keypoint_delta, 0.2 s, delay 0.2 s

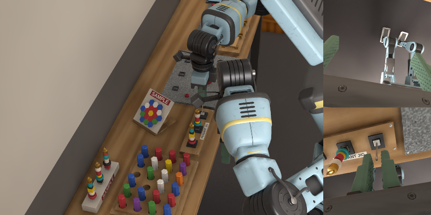R 75 1122 1328, 0 100 0, 29 0 96, 14. L 124 947 944, 0 100 0, 30 0 95, 110. Base. Camera 2040, -3 66 75, 100 5 0

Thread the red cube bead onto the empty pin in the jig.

R511475559492499495508499503 L500500500 B500500500
